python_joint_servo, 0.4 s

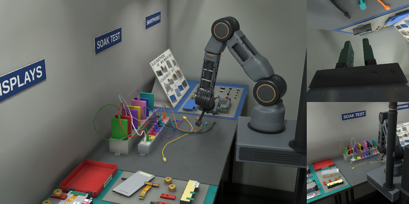R joints 20 36 137 -95 54 -3, 310 -252 86, -13 -81 -58, 97 -23 10, 24. Torso joints 576. Base. Camera 199 1641 802, 20 -92 -34, -98 -21 0
arm.servo_j([0.349, 0.623, 2.384, -1.661, 0.936, -0.044])
arm.gripper.move(0.024)
torso.move(0.576)
base.move(0.000, 0.000, 0.000)

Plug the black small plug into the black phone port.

arm.servo_j([0.419, 0.863, 2.339, -1.902, 1.084, 0.073])
